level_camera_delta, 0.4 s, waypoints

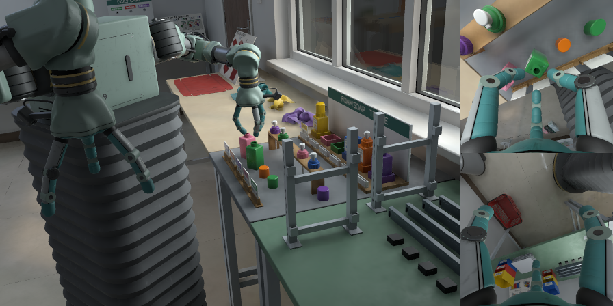R -232 287 631, 0 100 0, 65 0 76, 142, tips 0 -82 147, 71 41 147, -71 41 147. L 31 496 1425, 1 100 0, 28 0 -96, 42, tips 0 29 146, 25 -15 146, -25 -14 146. Base. Camera 620, -3 37 93, 100 9 0

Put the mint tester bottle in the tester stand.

R500500500 L500515498500501501491t500495500i496503500m504502500 B500500500
